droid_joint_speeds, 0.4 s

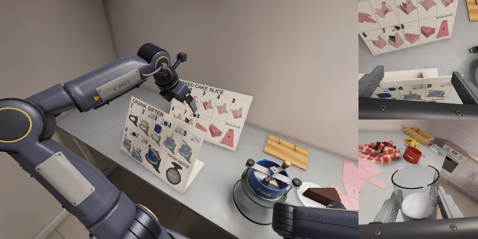R joints -15 38 6 130 90 -99 130, 383 -305 192, 30 -92 -24, -76 -38 52, 56. L joints 94 22 111 95 137 -69 5, 460 329 358, 49 -8 -87, -17 -98 0, 110. Torso joints 581. Base. Head 35 42. Camera 41 49 722, 61 43 -67, 57 -82 0

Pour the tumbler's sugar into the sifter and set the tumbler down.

[-0.62, 0.16, 0.02, -0.18, 0.54, -0.09, -0.22, 0.58, 0.00, 0.00, 0.00, 0.00, 0.00, 0.00, 0.00, 0.00, 0.001, 0.000, 0.000, 0.000, 0.00, 0.00]
